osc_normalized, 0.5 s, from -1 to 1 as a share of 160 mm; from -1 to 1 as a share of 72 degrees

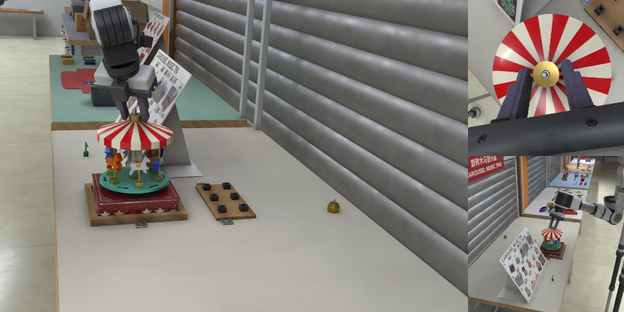R 642 -63 208, 25 45 -86, 87 -49 0, 35. Base. Camera 487 -1216 509, 30 90 -31, 95 -29 7

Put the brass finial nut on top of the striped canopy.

[0.056, -0.145, 0.186, -0.038, 0.019, 0.085, 0.37, 0.000, 0.000, 0.000]
